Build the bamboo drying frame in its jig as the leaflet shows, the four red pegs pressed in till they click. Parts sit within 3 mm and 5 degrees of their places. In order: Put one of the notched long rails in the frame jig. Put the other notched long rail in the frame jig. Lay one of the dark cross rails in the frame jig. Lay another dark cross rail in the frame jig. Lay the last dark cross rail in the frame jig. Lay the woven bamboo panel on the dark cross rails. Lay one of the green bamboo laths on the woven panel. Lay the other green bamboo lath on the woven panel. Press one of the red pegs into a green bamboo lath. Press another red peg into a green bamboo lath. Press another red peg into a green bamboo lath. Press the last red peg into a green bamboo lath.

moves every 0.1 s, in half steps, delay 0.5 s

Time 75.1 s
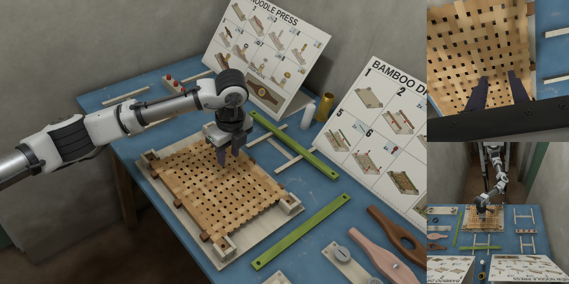C545 R516669399504600504577494564036e427638381

hold
B501500500
B508499500
B520498500
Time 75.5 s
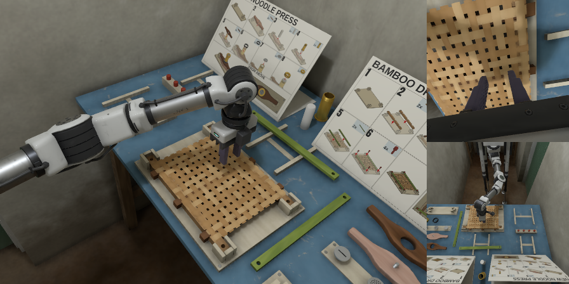C545 R517670400499600501577500564036e432633376

B534497500
B547496500
B557495500
B564494500
B567493500
B565494500
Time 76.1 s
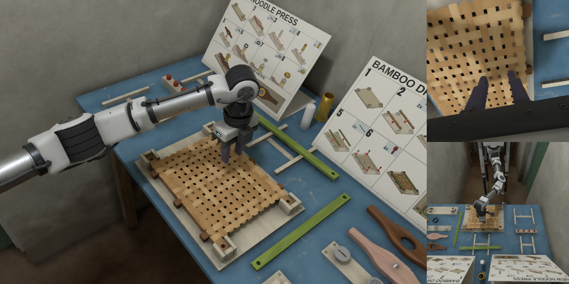C545 R519669402500600501577499564036e435634378

B560494500
B551495500
B540496500
B527498500
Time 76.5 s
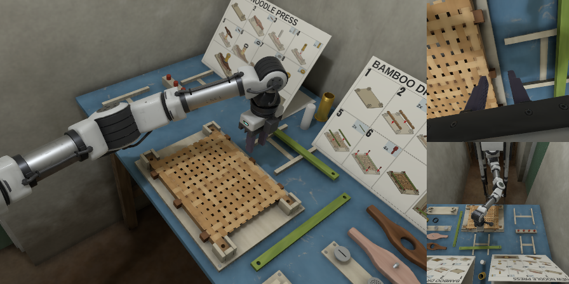C545 R537670413499600501576500564036e453634390

B513499500
hold
hold
hold
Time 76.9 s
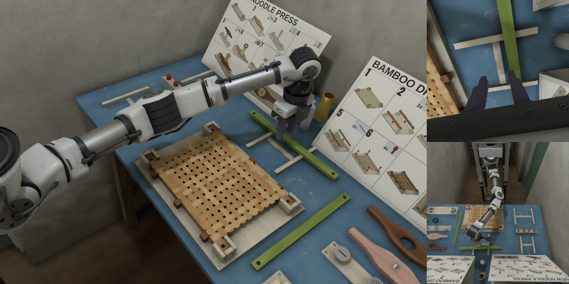C545 R559670427499600501577500564036e474634403

hold
hold
hold
R500506500
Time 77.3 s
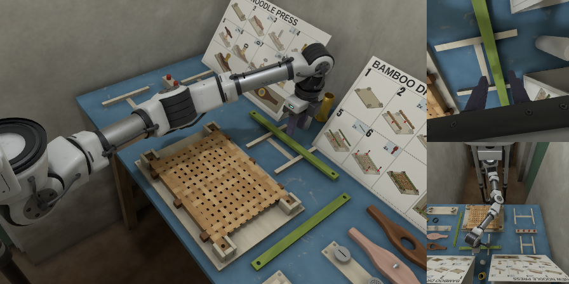C545 R565670431499600501577500564036e480634407

R500516500
R500530500
R501538498
R501544498
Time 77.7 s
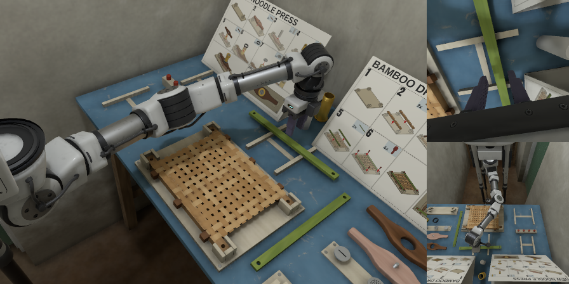C545 R565670430499600501577500564036e480634407

R500542500
R500532500
R500520500
R500508500
